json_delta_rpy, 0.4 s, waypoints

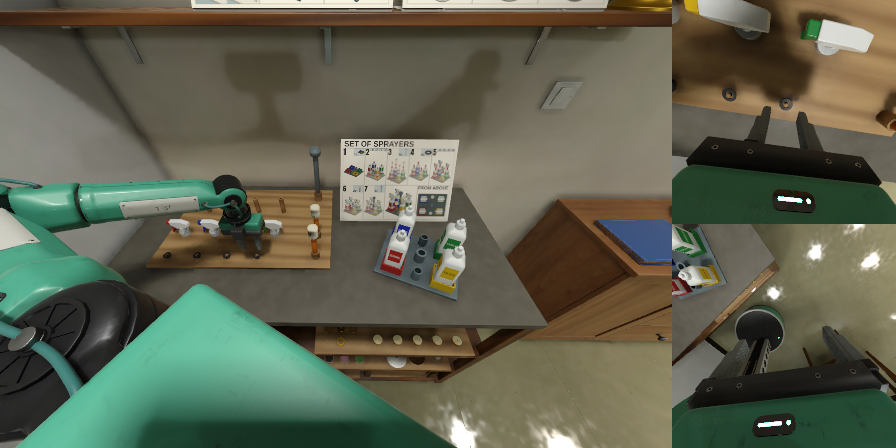R 451 -365 1293, 0 0 -100, 0 -100 0, 110. L 381 489 932, 0 0 -100, 47 -88 -1, 38. Base. Head 29 46. Camera 123 40 1487, 61 34 -72, 49 -87 0

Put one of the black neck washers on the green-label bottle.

{"right": {"position": {"x": 0.7, "y": -0.3, "z": -0.3}, "rotation": {"roll": 0.1, "pitch": 0.1, "yaw": 0.0}}, "left": {"position": {"x": 2.0, "y": -5.6, "z": -44.4}, "rotation": {"roll": 0.2, "pitch": -0.2, "yaw": 0.0}}, "base": {"forward": 0.1, "left": 0.0, "turn_left": 0.0}}
